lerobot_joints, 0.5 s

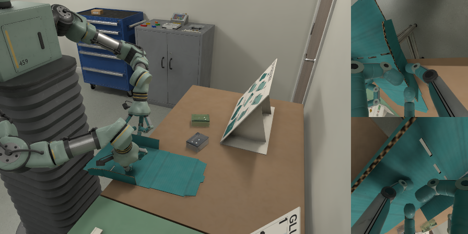R joints 47 18 -56 79 100 -103 -32, 489 -27 15, -14 38 -91, -33 85 41, 10, tips 0 0 146, 17 9 108, -16 10 109. L joints 45 43 -66 110 88 -83 7, 438 128 35, 9 -38 -92, -23 89 -39, 10, tips 0 0 147, 16 -10 108, -16 -10 108. Torso joints 488. Base. Camera 926 -646 688, -32 79 -53, 92 38 1
{"right_j1.pos": 47.0, "right_j2.pos": 17.7, "right_j3.pos": -56.0, "right_j4.pos": 79.0, "right_j5.pos": 100.4, "right_j6.pos": -103.2, "right_j7.pos": -32.3, "right_grip.pos": 7, "right_thumb_x.pos": 0.0, "right_thumb_y.pos": 0.2, "right_thumb_z.pos": 146.4, "right_index_x.pos": 16.8, "right_index_y.pos": 9.4, "right_index_z.pos": 108.2, "right_middle_x.pos": -16.3, "right_middle_y.pos": 9.6, "right_middle_z.pos": 108.6, "left_j1.pos": 45.1, "left_j2.pos": 42.8, "left_j3.pos": -66.1, "left_j4.pos": 110.3, "left_j5.pos": 87.9, "left_j6.pos": -83.4, "left_j7.pos": 7.4, "left_grip.pos": 7, "left_thumb_x.pos": 0.0, "left_thumb_y.pos": -0.3, "left_thumb_z.pos": 146.6, "left_index_x.pos": 16.4, "left_index_y.pos": -9.6, "left_index_z.pos": 108.3, "left_middle_x.pos": -16.5, "left_middle_y.pos": -9.6, "left_middle_z.pos": 108.1, "t1.pos": 488.3, "forward.pos": 0.0, "left.pos": 0.0, "turn_left.pos": 0.0}

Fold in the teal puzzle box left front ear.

{"right_j1.pos": 46.5, "right_j2.pos": 17.3, "right_j3.pos": -56.2, "right_j4.pos": 78.4, "right_j5.pos": 99.7, "right_j6.pos": -102.9, "right_j7.pos": -32.7, "right_grip.pos": 12, "right_thumb_x.pos": 0.0, "right_thumb_y.pos": -12.4, "right_thumb_z.pos": 152.2, "right_index_x.pos": 16.9, "right_index_y.pos": 9.4, "right_index_z.pos": 108.8, "right_middle_x.pos": -16.7, "right_middle_y.pos": 10.0, "right_middle_z.pos": 108.7, "left_j1.pos": 44.5, "left_j2.pos": 42.6, "left_j3.pos": -71.4, "left_j4.pos": 121.3, "left_j5.pos": 80.1, "left_j6.pos": -94.8, "left_j7.pos": 43.5, "left_grip.pos": 7, "left_thumb_x.pos": 0.0, "left_thumb_y.pos": -0.1, "left_thumb_z.pos": 146.7, "left_index_x.pos": 16.5, "left_index_y.pos": -9.7, "left_index_z.pos": 108.6, "left_middle_x.pos": -16.5, "left_middle_y.pos": -9.8, "left_middle_z.pos": 108.7, "t1.pos": 488.1, "forward.pos": 0.1, "left.pos": -0.2, "turn_left.pos": 0.0}
